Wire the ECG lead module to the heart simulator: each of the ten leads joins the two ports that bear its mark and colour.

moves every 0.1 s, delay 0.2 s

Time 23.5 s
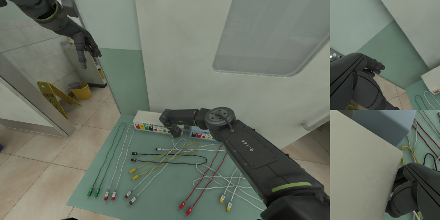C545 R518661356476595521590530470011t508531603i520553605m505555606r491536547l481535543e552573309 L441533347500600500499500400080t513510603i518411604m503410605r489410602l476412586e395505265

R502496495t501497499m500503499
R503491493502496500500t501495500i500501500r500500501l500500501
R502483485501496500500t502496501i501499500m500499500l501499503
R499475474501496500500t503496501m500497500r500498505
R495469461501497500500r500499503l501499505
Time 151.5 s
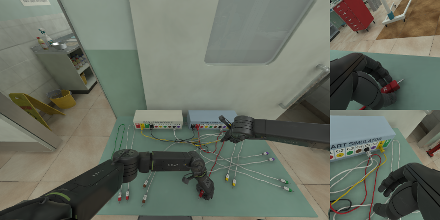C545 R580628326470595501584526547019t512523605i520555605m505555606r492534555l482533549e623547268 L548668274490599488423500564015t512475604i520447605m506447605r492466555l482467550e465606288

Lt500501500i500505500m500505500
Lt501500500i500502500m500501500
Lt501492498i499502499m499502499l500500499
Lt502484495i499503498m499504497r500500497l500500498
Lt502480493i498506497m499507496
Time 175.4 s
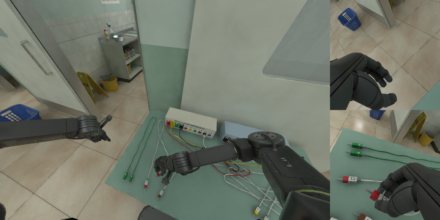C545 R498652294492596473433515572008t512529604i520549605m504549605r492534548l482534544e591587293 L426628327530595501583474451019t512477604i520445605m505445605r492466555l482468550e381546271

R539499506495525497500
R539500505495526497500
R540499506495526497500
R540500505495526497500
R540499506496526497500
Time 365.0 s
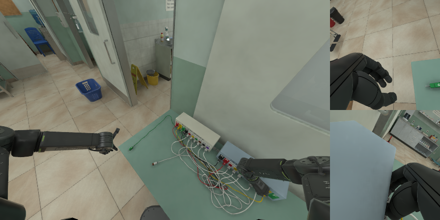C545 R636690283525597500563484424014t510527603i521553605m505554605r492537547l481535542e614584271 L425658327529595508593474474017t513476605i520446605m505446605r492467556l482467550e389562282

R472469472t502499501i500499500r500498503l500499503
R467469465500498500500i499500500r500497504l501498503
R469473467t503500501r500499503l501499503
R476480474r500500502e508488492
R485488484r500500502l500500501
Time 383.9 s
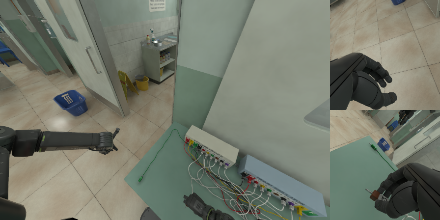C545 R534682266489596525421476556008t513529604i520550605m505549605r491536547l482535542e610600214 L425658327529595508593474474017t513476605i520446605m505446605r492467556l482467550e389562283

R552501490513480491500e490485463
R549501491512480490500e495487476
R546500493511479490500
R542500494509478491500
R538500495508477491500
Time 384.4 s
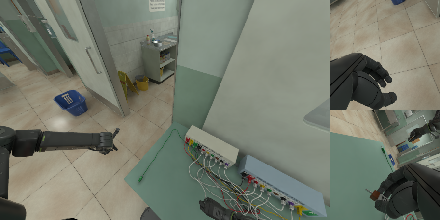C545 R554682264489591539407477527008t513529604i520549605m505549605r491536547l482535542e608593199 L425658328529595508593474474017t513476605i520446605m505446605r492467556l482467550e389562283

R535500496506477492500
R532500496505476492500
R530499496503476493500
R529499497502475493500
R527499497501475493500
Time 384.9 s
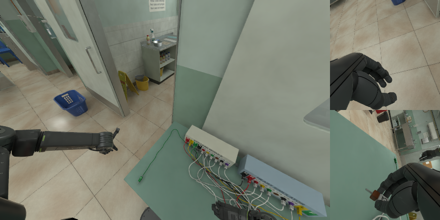C545 R569682262487588545401487496008t513529604i520549605m505549605r491536547l482535542e612588201 L425658328529595508593474474017t513476605i520446605m505446605r492467556l482467550e389562283

R526500497500474493500
R524500497499475494500
R524499497499475494500
R523499498498475494500
R523499498497474494500
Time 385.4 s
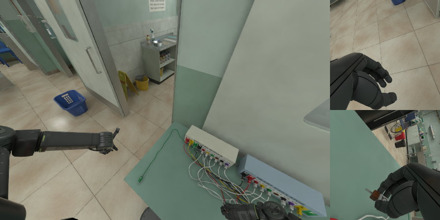C545 R579682261480589541407496463008t513529604i520549605m505549605r491536547l482535542e619584210 L425658327529595508593474474017t513476605i520446605m505446605r492467556l482467550e389562283

R521499498497474494500
R521499498497475494500
R521499498496475493500
R521499498496475493500
R521499498495475493500
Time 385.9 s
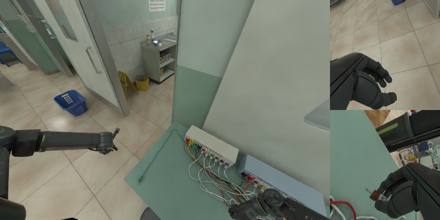C545 R588682259474592529427501432008t513529604i520549605m505549605r491536547l482535542e623582221 L425658327529595508593474474017t513476605i520446605m505446605r492467556l482467550e389562283

R522499498496475493500
R522499499496475493500
R522499499496475493500
R522499499495475492500e501501519
R522499498495475492500e502498522
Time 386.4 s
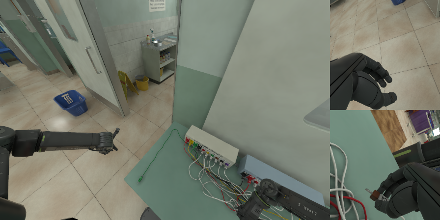C545 R596682258475596516454503411008t513529604i520549605m505549605r491536547l482535542e624583228 L425658327529595508593474474017t513476605i520446605m505446605r492467556l482467550e389562283

R522499498495475491500e503495523
R522499498496475491500e503495522
R523498498496475491500e502496519
R522498497497476492500e502495516
R523499497497476492500e501496515
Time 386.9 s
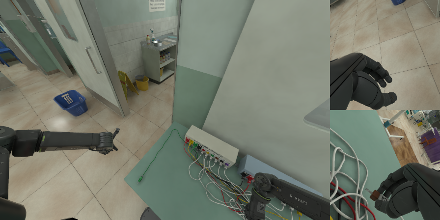C545 R604682258482598504483500402008t513529604i520550605m505549605r491536547l482535542e625582234 L425658327529595508593474474017t513476605i520446605m505446605r492467556l482467550e389562283

R523499497497476492500e501496515
R524499497497475492500e501496514
R525499497497475491500e501495513
R526499496498475491500e501495511
R527499496499475491500
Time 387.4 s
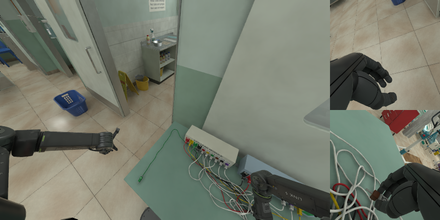C545 R614681256494600494519496402008t513529604i520550605m505549605r491536547l482535542e626580241 L425658327529595508593474474017t513476605i520446605m505446605r492467556l482467550e389562283

R527499496499475491500
R528499495500475492500
R529499495500475492500
R530499495501475492500
R530500495502475492500
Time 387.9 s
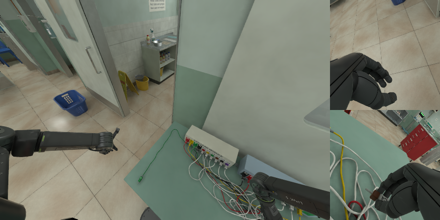C545 R624681255506600493546491412008t513529604i520550605m505549605r491536547l482535542e626578242 L425658327529595508593474474017t513476605i520446605m505446605r492467556l482467550e389562283

R530500495502476492500
R530503497503477493500
R529507499503480493500
R526513503503484495500
R521517506502489496500t500516495
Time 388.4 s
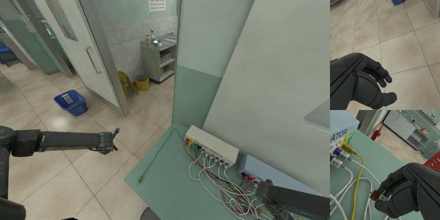C545 R637682254517598498571486431008t513529604i520550605m505549605r491536547l482535542e627577241 L425658327529595508593474474017t513476605i520446605m505446605r492467556l482467550e389562283

R515517508
R510514507
R505508505
R502504502
hold
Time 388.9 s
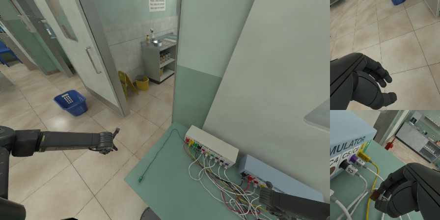C545 R645687256522597504580484442008t512529604i520549605m505549605r491536547l482535542e625581241 L425658327529595508593474474017t513476605i520446605m505446605r492467556l482467550e389562283

hold
hold
hold
hold
hold
R499499500
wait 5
R502500503500499500500
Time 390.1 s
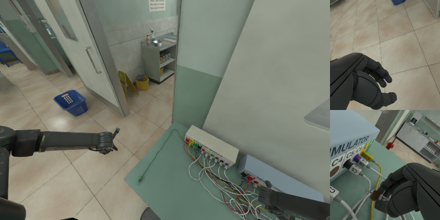C545 R645688257522597504580484442008t512529604i520549605m505549605r491536547l482535542e625582241 L425658327529595508593474474017t513476605i520446605m505446605r492467556l482467550e389562283

R506501508
R512503517500498500500
R517504524
R519504527
R518503525500499500500
R514501520
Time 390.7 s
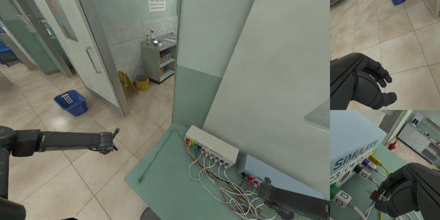C545 R649690263522597504581484443008t512529604i520549605m505549605r491536547l482535542e624583242 L425658327529595508593474474017t513476605i520446605m505446605r492467556l482467550e389562283

R511500516
R508499510
R505499507501499499500
Rt501516494i499493498
hold
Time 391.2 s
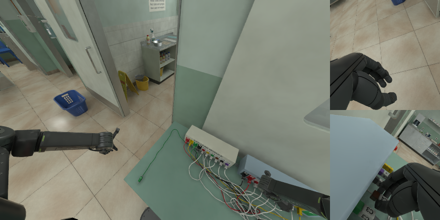C545 R654690270522597504581484444008t512529604i520549605m505549605r491536547l482535542e622586245 L425658327529595508593474474017t513476605i520446605m505446605r492467556l482467550e389562283

hold
R501500501500502500500t502521491i499490496m499489494l500500501
R501500501500504500500t505534480i497483492m499482489r500500501
R501500503501505500500t507542470i496477488m499477485
R502500504501506500500t508542470
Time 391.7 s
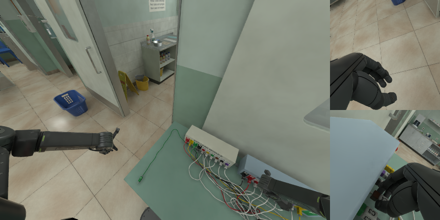C545 R655690271523597504581484444008t512529604i520549605m505549605r491536547l482535543e622587246 L425658327529595508593474474017t513476605i520446605m505446605r492467556l482467550e389562283

R503500505501506499500t508542470i497476487m499476485r500501500
R504500506501506499500r500501499
R504500506501506499500i496476487m499476484l500500499
R504500507
R504500507501503500500
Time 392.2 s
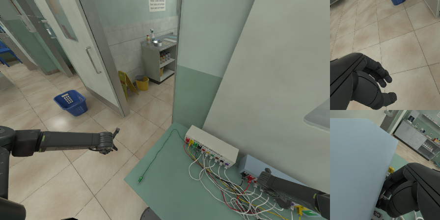C545 R656690272523597503576484437006t511530604i519549605m505549605r492536547l481535543e621588248 L425658327529595508593474474017t513476605i520446605m505446605r492467556l482467550e389562283

R505500508
hold
hold
hold
hold
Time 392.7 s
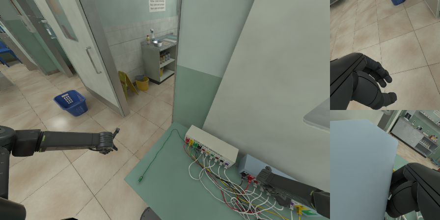C545 R657690274523597503574484435006t510531603i520549605m505550605r492536547l481535542e620589249 L425658328529595508593474474017t513476605i520446605m505446605r492467556l482467550e389562284

R501500502500500500500t505524489i498488495m499486493
R500500501t501500500i500500501m500499500
R499501499500498500500t500499500i500501500m500501500
R497501497500496500500t500499500i500501500m502501500
R497501497500494500500t501498500i500501499m501501499
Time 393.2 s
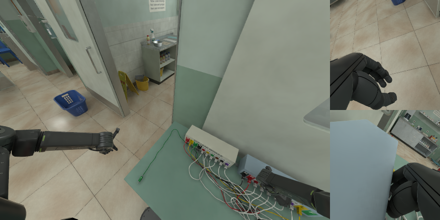C545 R657690274523597502574484435009t510529604i521550606m504551606r492536547l481535542e620589249 L425658328529595508593474474017t513476605i520446605m505446605r492467556l482467550e389562284

R498499497500494501500t501497500i500502499m500501499
R497496497500494501500t500496500i499503499m500503499
R496491495
R490483489500496500500t499496500i500501500m500501500
R484474480499496500500t500496499i500499500
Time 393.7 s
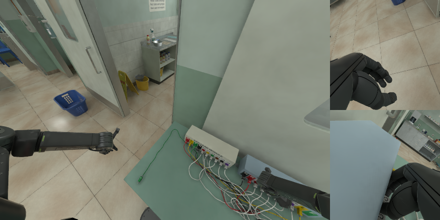C545 R656690272523597504579484440014t511527603i520554605m505554605r492536547l481535542e621588247 L425658327529595508593474474017t513476605i520446605m505446605r492467556l482467550e389562283

R477469468499496500500t501498500r500500501l500500501
R472468460t502500501r500498505l501498504
R474473462r500499504l500499503
R480480471i500500501r500498506l501498505
R488488482r500500503l500500502
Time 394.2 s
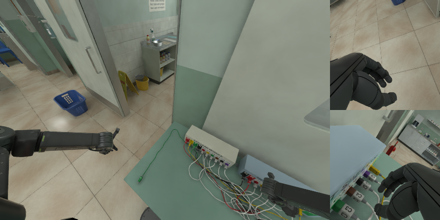C545 R648679262523597505581484444018t511524604i520554605m505555605r492535550l482534545e627575241 L425658327529595508593474474017t513476605i520446605m505446605r492467556l482467550e389562283

hold
Rt501500500r500500502l500500501
Rr500499502
Rr500499502
Rl500500501
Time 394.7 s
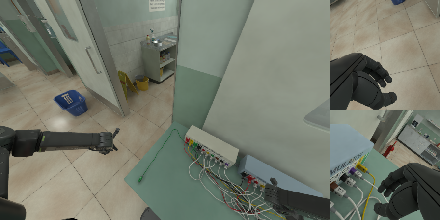C545 R645677258522597504581484444018t512524604i520554606m505555605r492535554l482533548e628572239 L425658327529595508593474474017t513476605i520446605m505446605r492467556l482467550e389562283

R499500499t500499500i500501500
R496500500500499501500l501500501
R492500501500497503500l501500501
R484500503499493507500
R476499505497490510500
R468499508496487513500
R462499510495484516500
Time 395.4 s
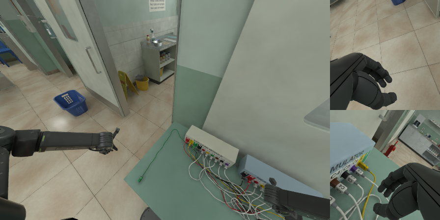C545 R643677258520598504583486446019t512523604i520555606m505555605r492534555l482533550e629571239 L425658327529595508593474474017t513476605i520446605m505446605r492467556l482467550e389562283

R458500511495482517500
R456500512495481518500
R456501512496480517500
R457500512496480516500
R457501512496480516500
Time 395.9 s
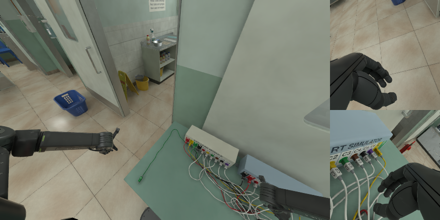C545 R628677262500600500594500465019t512523604i520555606m505555605r492534555l482533550e629569240 L425658327529595508593474474017t513476605i520446605m505446605r492467556l482467550e389562283

R456501512497479516500
R455501512497478515500
R455500512498478515500
R456500512498477514500
R456500512498477514500
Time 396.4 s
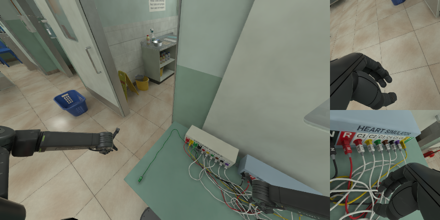C545 R611677267479598492598520491019t512523604i520555606m505555605r492534555l482533550e629570240 L425658327529595508593474474017t513476605i520446605m505446605r492467556l482467550e389562283

R456501511498476513500
R456501512499476512500
R456501512500476512500
R457501512500476512500
R457501511501476511500
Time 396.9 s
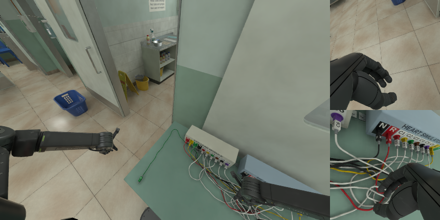C545 R594678271467592480591537520019t512523604i520555606m505555605r492534555l482533550e628574242 L425658327529595508593474474017t513476605i520446605m505446605r492467556l482467550e389562283

R457501511501476511500e493514512
R457500511502475510500
R457500511502475510500
R457500511502475509500
R456501512502475509500
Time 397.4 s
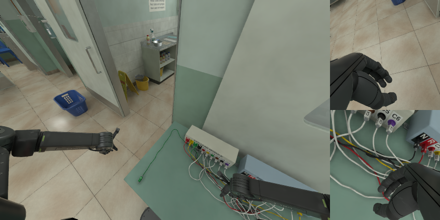C545 R577678276462587469574549547019t512523604i520555606m505555605r492534555l482533550e625580246 L425658327529595508593474474017t513476605i520446605m505446605r492467556l482467550e389562283

R457501511503476508500
R458501511504476508500
R458500510504476508500
R457500511505475508500
R456500510505475508500
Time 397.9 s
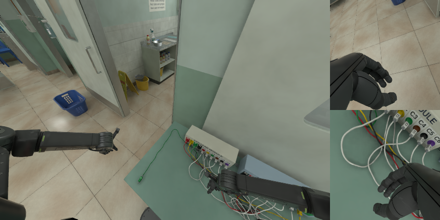C545 R560678280464584459548554569019t512523604i520555606m505555605r492534555l482533550e621587251 L425658327529595508593474474017t513476605i520446605m505446605r492467556l482467550e389562283

R455500511506475508500
R455500511506475507500
R454500511507475507500
R454500511507475507500
R454500511508476507500
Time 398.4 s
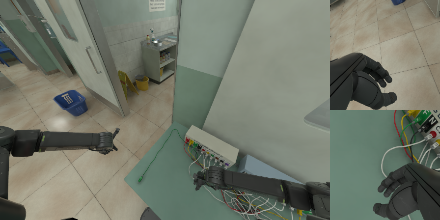C545 R544679285470583454517552584019t512523604i520555606m505555605r492534555l482533550e614594257 L425658327529595508593474474017t513476605i520446605m505446605r492467556l482467550e389562283

R453499511509476507500
R452500511509476506500
R451499511510476506500
R450500511510476506500
R449499511511476506500
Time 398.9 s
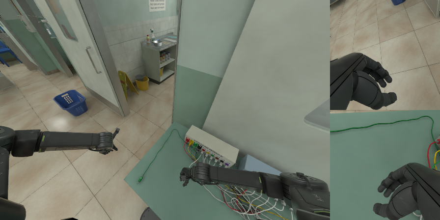C545 R526679289478586454484543589019t512523604i520555606m505555605r492534555l482533550e605600265 L425658327529595508593474474017t513476605i520446605m505446605r492467556l482467550e389562283

R449500512512477506500
R447500511512477505500
R446499512513478505500
R446499511513478505500
R445499512514479505500
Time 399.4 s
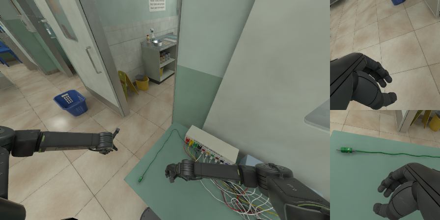C545 R507679294485591461453529584019t512523604i520555606m505555605r492534555l482533550e593605274 L425658327529595508593474474017t513476605i520446605m505446605r492467556l482467550e389562283

R444500512514479504500
R442500513515479503500
R443503511515480503500
R447506509514482503500
R456513504511486502500
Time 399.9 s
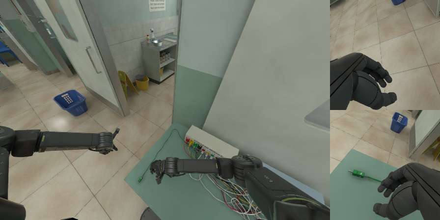C545 R485680300490596474430512570019t512523604i520555606m505555605r492534555l482533550e576608283 L425658327529595508593474474017t513476605i520446605m505446605r492467556l482467550e389562283

R467517501508490502500
R479518498505494501500
R489515497
R496510496
hold
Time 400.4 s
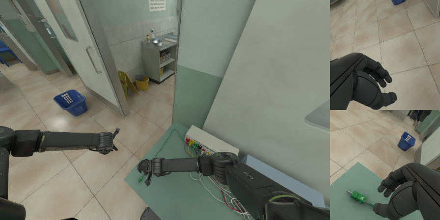C545 R468685302491599486417501556019t512523604i520555606m505555605r492534555l482533550e558610285 L426658327529595508593474474017t513476605i520446605m505446605r492467556l482467550e390562282

hold
hold
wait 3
R502499500
hold
hold
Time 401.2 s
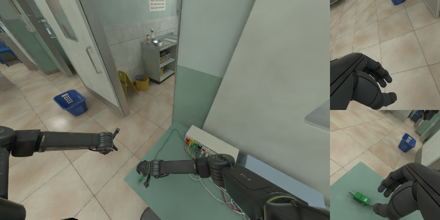C545 R468687302491599486417500556019t512523604i520555606m505555605r492534555l482533550e557610284 L426658327529595508593474474017t513476605i520446605m505446605r492467556l482467550e389562283

R502499499
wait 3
R498502496501499500500
R496506492
R492513487501498500500
R491519485501497500500
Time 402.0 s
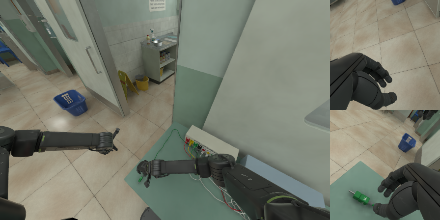C545 R468687302491599486417500556019t512523604i520555606m505555605r492534555l482533550e558610284 L426658327529595508593474474017t513476605i520446605m505446605r492467556l482467550e389562283

R491522486
R494521490501498500500
R497517494
R500512497
hold
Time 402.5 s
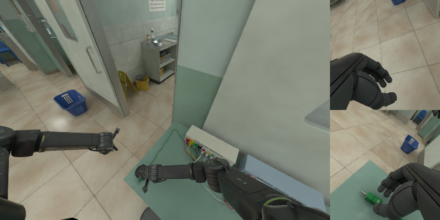C545 R465694298492599487415500553019t512523604i520555606m505555605r492534555l482533550e552613280 L426658327529595508593474474017t513476605i520446605m505446605r492467556l482467550e389562283

hold
hold
hold
Rt500503500i500496500m501497500
Rt500505500i500494500m501495500
Ri500494500m500495500
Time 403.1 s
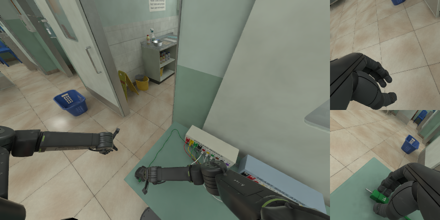C545 R464697297492599488415500553019t512523604i520555606m505555605r492534555l482533550e550614279 L426658327529595508593474474017t513476605i520446605m505446605r492467556l482467550e389562283

Rt500504500i500493499m500495500
Rt500499500i500498499m500495500
Rt501506498i499496498m500497498
Rt502514495i498494498m499495497r500500498l500500498
Rt502521493i498492497m499494496
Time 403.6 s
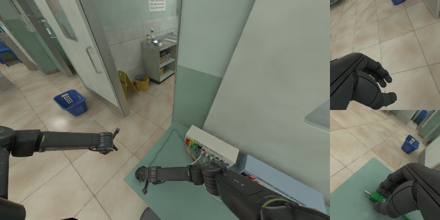C545 R464697297492599488415500553011t512525605i521548605m506549606r492534555l482533550e550614279 L426658327529595508593474474017t513476605i520446605m505446605r492467556l482467550e389562283

Rt502519493r500500497
Rt502517494i498491497m500493497l501500498
Rr500500498
Rr500500498l501500498
hold
R501496499m499492496r500500498l500500498
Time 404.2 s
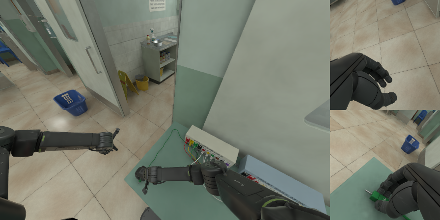C545 R464697297492599488415500553008t513528604i519549606m506549605r492534552l483533546e550614279 L426658327529595508593474474017t513476605i520446605m505446605r492467556l482467550e389562283

R501491499
R502480501r500500498l500500498
R504470502499501500500
R510464502497503500500
R517463501494506500500t501517494r500501499l500501499
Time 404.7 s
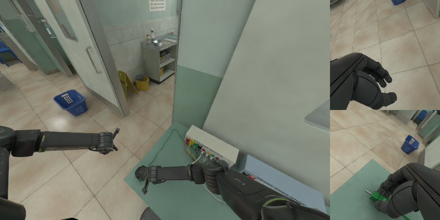C545 R465694297492599488415500553008t513528604i519549606m505549605r492533549l482533544e552613280 L426658327529595508593474474017t513476605i520446605m505446605r492467556l482467550e390562283

R525470498490511500500
R532479495487515500500
R536488491485518499500
R539494489484519498500r499501499l500501500
R539497488484520498500
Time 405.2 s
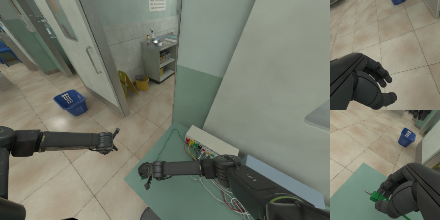C545 R472683297490597478422506562008t512528604i519548606m505549605r492534548l482534543e563610283 L426658327529595508593474474017t513476605i520446605m505446605r492467556l482467550e389562282

R538498488484521498500
R538498488485521497500
R538499488485521497500
R538499488486521497500
R538499487486522496500
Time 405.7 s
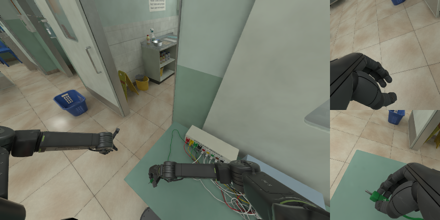C545 R486681292484591462442523578008t512528604i519548606m505549605r491535548l482535543e576611279 L426658327529595508593474474017t513476605i520446605m505446605r492467556l482467550e389562283

R538498488487522496500
R538498487487523495500
R537498488487523495500
R537499488487523495500
R537499488488523495500
